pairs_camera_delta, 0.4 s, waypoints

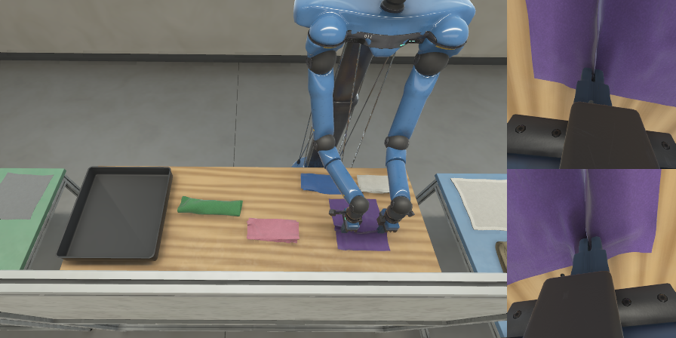R 429 286 1300, -1 62 78, -1 78 -62, 2. L 599 287 1297, -1 62 78, 0 -78 62, 2. Base. Camera 1278, 1 -54 -84

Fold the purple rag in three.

R: position x=-1 y=-38 z=-5 rotation rx=-9.0 ry=-0.1 rz=-0.1 grip=+2 | L: position x=+0 y=-38 z=-6 rotation rx=-8.5 ry=+0.1 rz=+0.3 grip=-2 | base forward=+0 left=+0 turn_left=+0.0
